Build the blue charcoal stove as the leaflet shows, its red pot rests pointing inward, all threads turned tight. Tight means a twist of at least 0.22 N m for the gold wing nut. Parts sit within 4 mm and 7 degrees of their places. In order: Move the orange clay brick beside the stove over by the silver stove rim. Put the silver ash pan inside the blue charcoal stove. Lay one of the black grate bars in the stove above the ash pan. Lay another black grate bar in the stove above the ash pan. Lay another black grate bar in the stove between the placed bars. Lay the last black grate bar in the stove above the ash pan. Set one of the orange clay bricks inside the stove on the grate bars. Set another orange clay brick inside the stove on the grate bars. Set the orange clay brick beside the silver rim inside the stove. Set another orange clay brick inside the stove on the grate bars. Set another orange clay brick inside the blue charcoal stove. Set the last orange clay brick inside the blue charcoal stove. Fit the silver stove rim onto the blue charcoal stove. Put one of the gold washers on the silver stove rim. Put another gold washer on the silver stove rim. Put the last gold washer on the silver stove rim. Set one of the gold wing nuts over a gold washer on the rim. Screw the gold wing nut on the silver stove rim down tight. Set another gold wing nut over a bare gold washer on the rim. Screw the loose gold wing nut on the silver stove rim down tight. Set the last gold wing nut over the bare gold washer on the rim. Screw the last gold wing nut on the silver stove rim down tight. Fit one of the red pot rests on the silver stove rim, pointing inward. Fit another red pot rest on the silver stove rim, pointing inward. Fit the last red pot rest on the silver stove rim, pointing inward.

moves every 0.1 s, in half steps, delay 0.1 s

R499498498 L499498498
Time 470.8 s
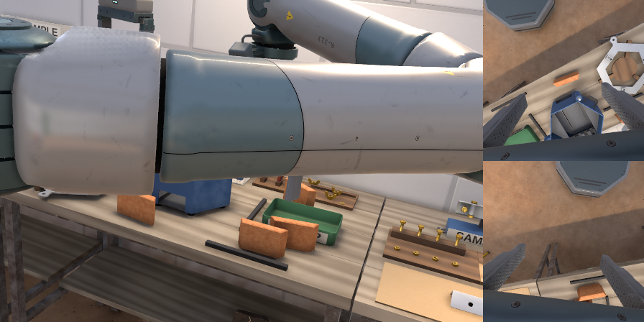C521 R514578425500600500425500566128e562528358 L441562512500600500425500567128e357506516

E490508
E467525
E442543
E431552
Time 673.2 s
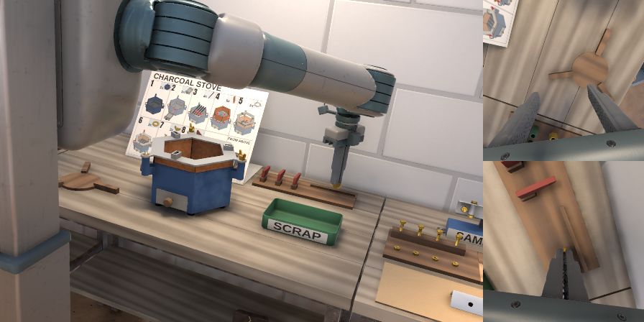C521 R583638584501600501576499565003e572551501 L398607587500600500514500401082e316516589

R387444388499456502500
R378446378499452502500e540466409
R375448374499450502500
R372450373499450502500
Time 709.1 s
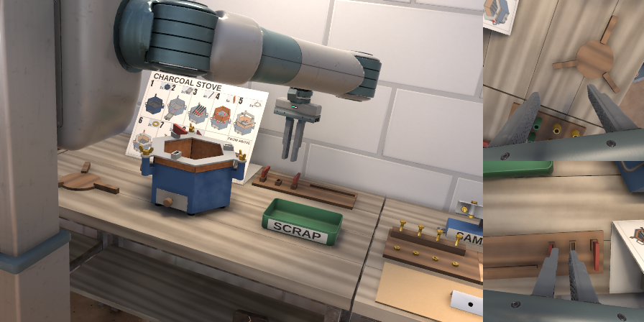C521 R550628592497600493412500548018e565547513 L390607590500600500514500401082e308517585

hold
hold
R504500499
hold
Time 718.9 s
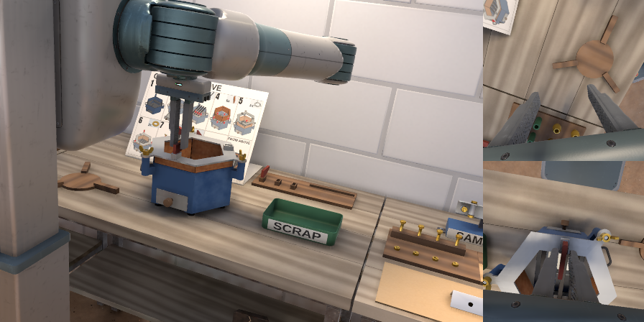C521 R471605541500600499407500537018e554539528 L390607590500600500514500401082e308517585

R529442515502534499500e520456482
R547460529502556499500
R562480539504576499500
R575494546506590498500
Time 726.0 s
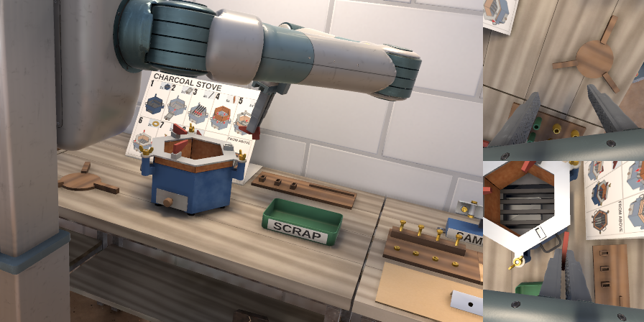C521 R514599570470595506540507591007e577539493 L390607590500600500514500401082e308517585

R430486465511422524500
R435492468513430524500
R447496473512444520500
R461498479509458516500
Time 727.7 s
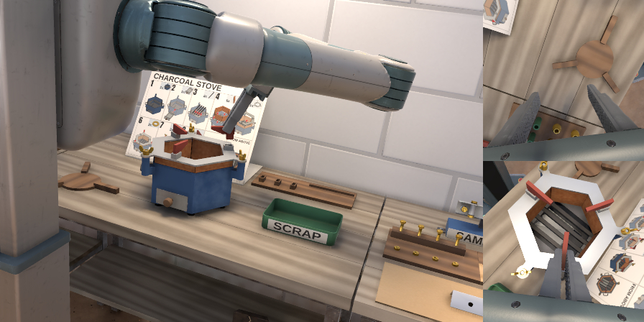C521 R499601563458591501485492599007e576545494 L390607590500600500514500401082e308517585

R499518496e503508489
R499514496
hold
R499506496
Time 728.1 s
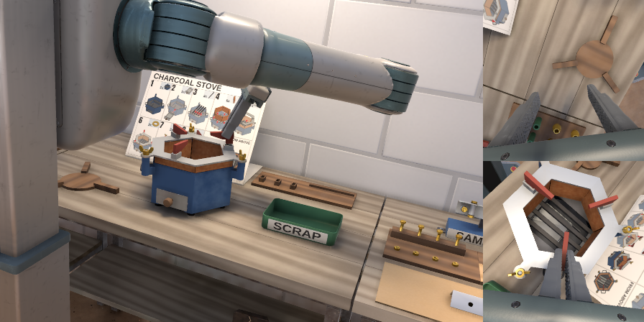C521 R499604563461592507484486598007e577546491 L390607590500600500514500401082e308517585

R498502494
hold
R497500495498500501500
R495500495496500501500
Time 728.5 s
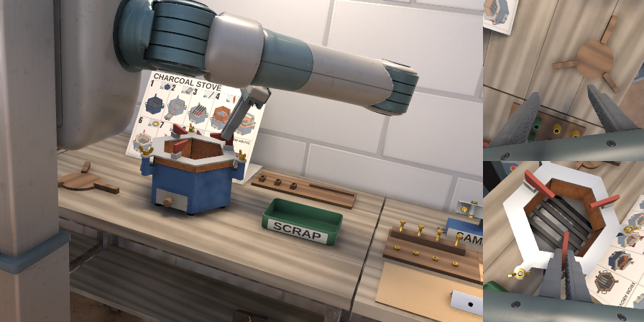C521 R499605562461592507484486598007e577546490 L390607590500600500514500401082e308517585

R498500499491500505500
R500502500486500508500
R501502502
R500500500491500505500
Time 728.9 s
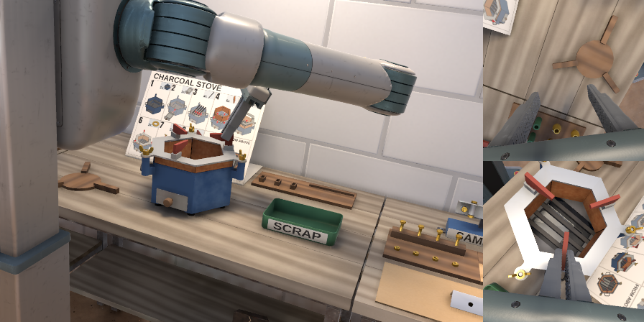C521 R499605563458591501485492598007e576547492 L390607590500600500514500401082e308517585

hold
hold
hold
hold
R500504500493500504500
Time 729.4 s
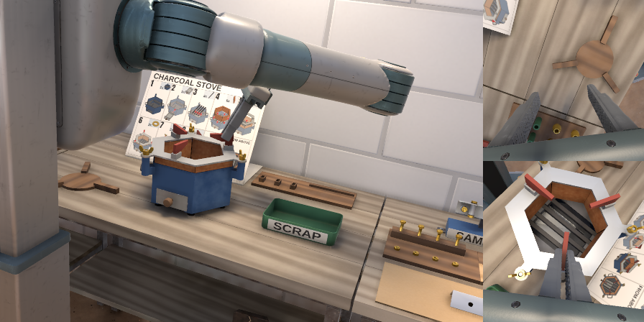C521 R499605563457590500485493599007e576547493 L390607590500600500514500401082e308517585

R500508500488500508500
R501514502486500508500
R500514500
hold
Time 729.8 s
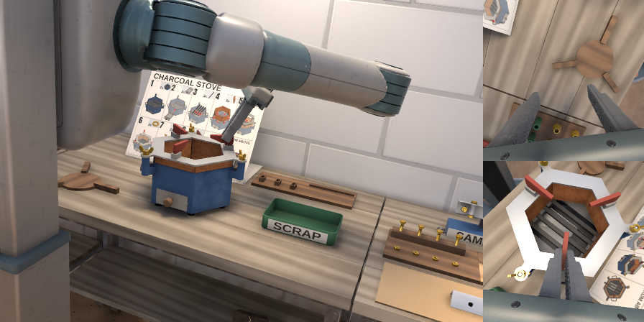C521 R499607563454589494485499599007e575548495 L390607590500600500514500401082e308517585

R499504498
hold
hold
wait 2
R499500498498500501511
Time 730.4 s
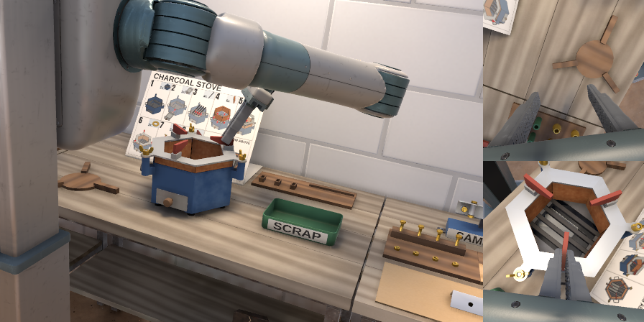C521 R499608563454589493485500599007e575549495 L390607590500600500514500401082e308517585

hold
hold
hold
R499494498
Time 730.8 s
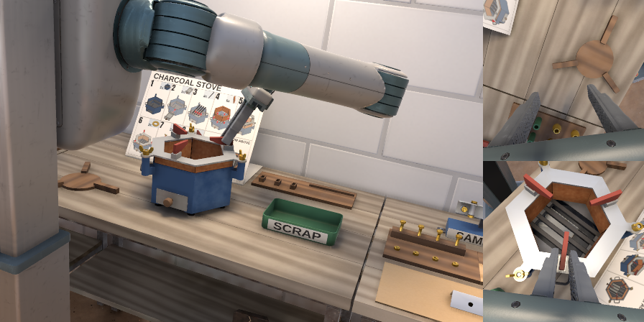C521 R499608563454588493485501599018e575549496 L390607590500600500514500401082e308517585

R501476498
R503454495502500499500
R510438489501500498500
R521434480502500493500
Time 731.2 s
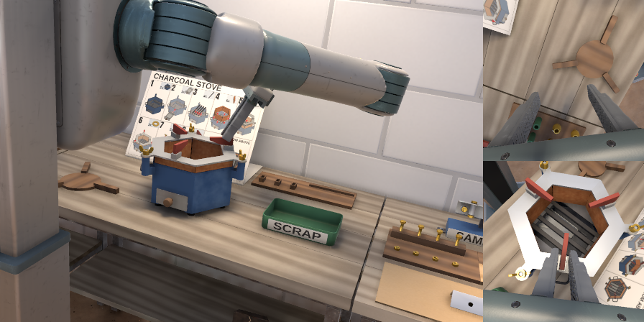C521 R499604563454588493485500599018e575548496 L390607590500600500514500401082e308517585

R546450463502500485500
R569474442504500476500
R595500423506500467500e533466423
R614520407506500461500e535472406
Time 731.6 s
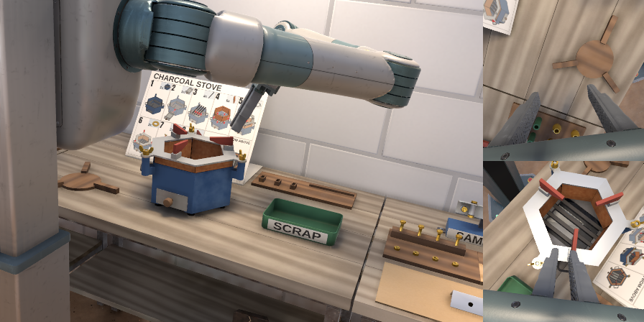C521 R506597557462592494485500599018e578543491 L390607590500600500514500401082e308517585

R626532400505500457500e534472396
R630538397505500457500
R621538403506500459500
R608532415505500464500
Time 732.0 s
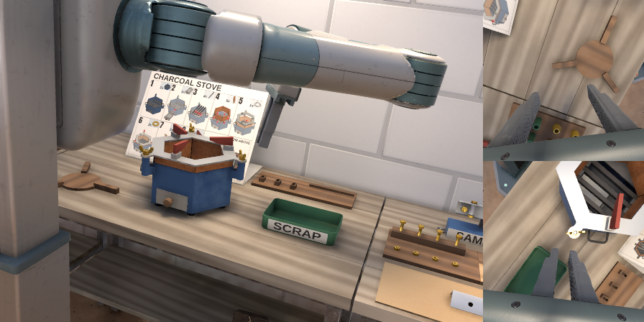C521 R525602542483598498485500599018e583538475 L390607590500600500514500401082e308517585

R583524432504500470500
R559516451502500477500
R535510470
hold
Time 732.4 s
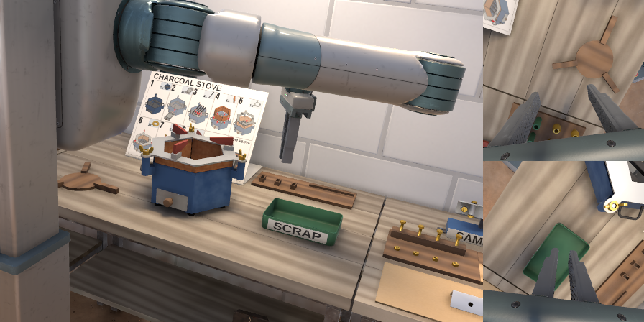C521 R538606532498600500485500599018e585537461 L390607590500600500514500401082e308517585

hold
hold
hold
hold
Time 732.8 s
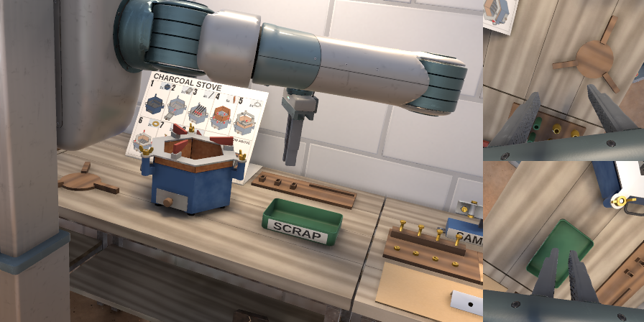C521 R540607531500600500485500599018e585537459 L390607590500600500514500401082e308517585

hold
hold
hold
hold
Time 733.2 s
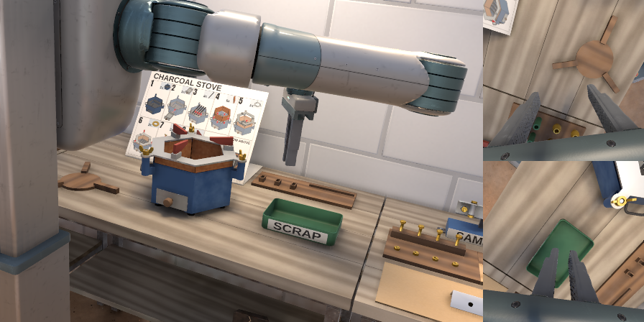C521 R540607531500600500485500599018e585537459 L390607590500600500514500401082e308517585

hold
hold
hold
hold
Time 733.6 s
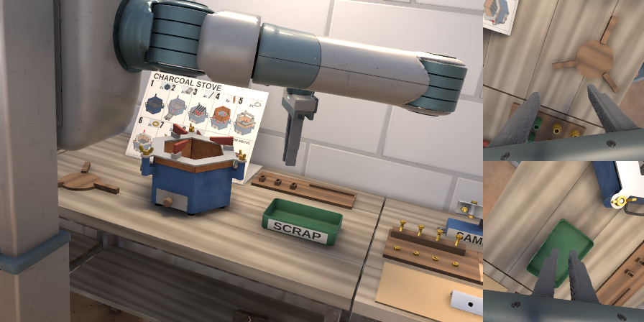C521 R540607531500600500485500599018e585537459 L390607590500600500514500401082e308517585

done
